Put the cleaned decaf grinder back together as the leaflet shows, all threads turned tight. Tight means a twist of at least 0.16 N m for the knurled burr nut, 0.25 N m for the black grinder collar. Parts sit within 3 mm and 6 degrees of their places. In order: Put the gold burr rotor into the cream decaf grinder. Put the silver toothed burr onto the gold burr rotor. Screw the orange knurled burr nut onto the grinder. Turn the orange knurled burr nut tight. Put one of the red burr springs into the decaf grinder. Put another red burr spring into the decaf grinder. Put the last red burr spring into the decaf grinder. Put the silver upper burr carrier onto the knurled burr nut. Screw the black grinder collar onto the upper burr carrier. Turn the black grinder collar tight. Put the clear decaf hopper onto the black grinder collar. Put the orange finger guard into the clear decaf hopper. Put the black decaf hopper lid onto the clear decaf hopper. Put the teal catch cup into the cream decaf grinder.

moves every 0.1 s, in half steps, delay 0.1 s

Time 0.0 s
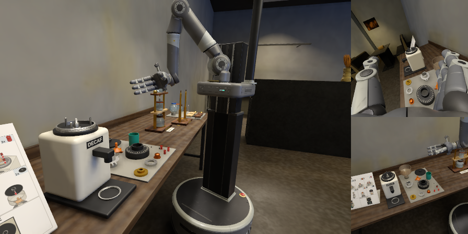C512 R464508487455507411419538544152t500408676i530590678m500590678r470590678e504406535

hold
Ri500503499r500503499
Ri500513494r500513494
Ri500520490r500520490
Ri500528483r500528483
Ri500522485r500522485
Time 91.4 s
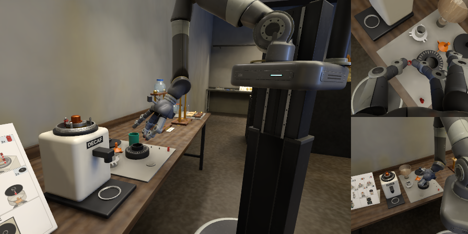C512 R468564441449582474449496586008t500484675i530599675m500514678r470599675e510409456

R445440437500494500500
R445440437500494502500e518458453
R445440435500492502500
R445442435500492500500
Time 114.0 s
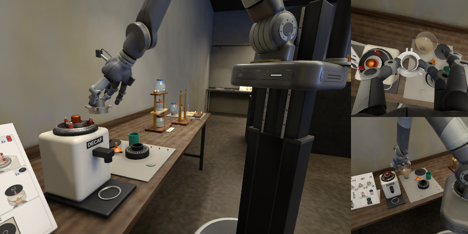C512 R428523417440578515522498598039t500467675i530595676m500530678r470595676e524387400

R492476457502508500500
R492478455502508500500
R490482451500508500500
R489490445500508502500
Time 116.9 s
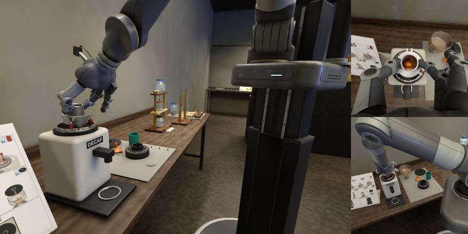C512 R423527388436573525534497594039t500467675i530595676m500530678r470595676e536408352

R498498502497500490500
R494500501495500488500
R494500501497500492500
R496502502
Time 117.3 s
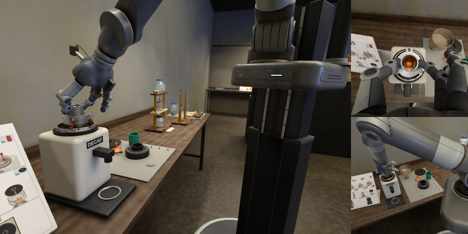C512 R422527388441578523534497594039t500467675i530595676m500530678r470595676e535407353

R498506502
R500514500
R500514500
R502510500
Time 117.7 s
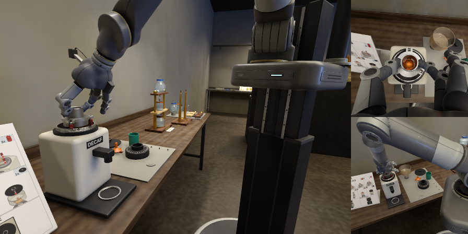C512 R422529388442578523534497594039t500467675i530595676m500530678r470595676e533408354

R502504500
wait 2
R500500500t500513497m500481495
Rt500499500m500499500
Rt500498500m500501500
Rt500497500m500502500
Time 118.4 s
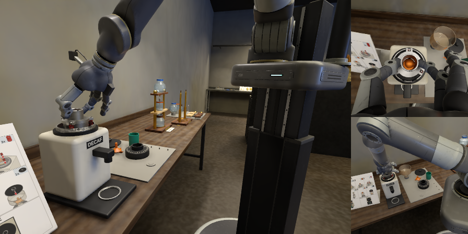C512 R422530388442578523534497594041t500467676i530595676m500531678r470595676e533409354

Rt500497500m500503500
Rt500492500i500508496m500508500r500508496
Rt500485500i500516491m500516500r500517491
Rt500487500i500517490r500517490
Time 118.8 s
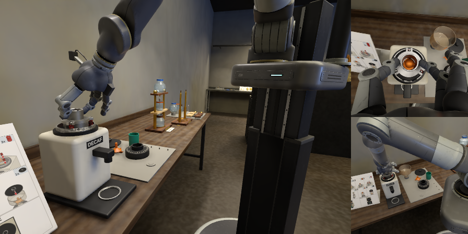C512 R422530388442578523534497594053t500461676i530599674m500537678r470599674e533409354

Ri500516490r500516489
Ri500512492r500514489
Ri500510493m500501500r500511491
Ri500508494
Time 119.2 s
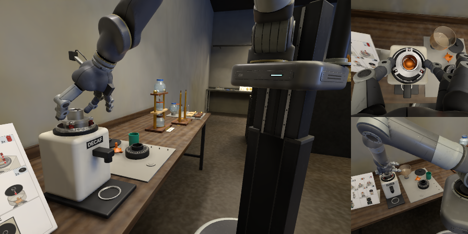C512 R422530388442578523534497594075t500450676i530618662m500548678r470619661e533409354

R500482502502498498500r500504497
R500452502504492494500
R507428513511478487500
R515420537520462478500
